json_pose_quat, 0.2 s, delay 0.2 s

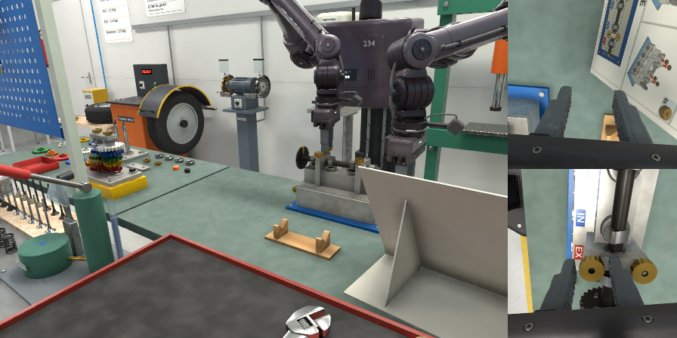R 334 -5 1046, 0 0 -100, 99 16 0, 33. L 523 278 1039, 0 0 -100, 100 -1 0, 42. Base. Camera 1321 496 1360, -74 -59 -32, -61 79 -5
{"right": {"position": [0.334, -0.005, 1.046], "rotation": [0.000, 0.646, 0.763, 0.001], "gripper": 0.033}, "left": {"position": [0.523, 0.278, 1.039], "rotation": [0.002, -0.709, -0.705, -0.001], "gripper": 0.042}, "base": [0.000, 0.000, 0.000]}

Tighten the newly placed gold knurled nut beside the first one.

{"right": {"position": [0.334, -0.006, 1.046], "rotation": [-0.001, 0.233, 0.973, 0.001]}, "left": {"rotation": [0.001, -0.710, -0.705, -0.001]}}
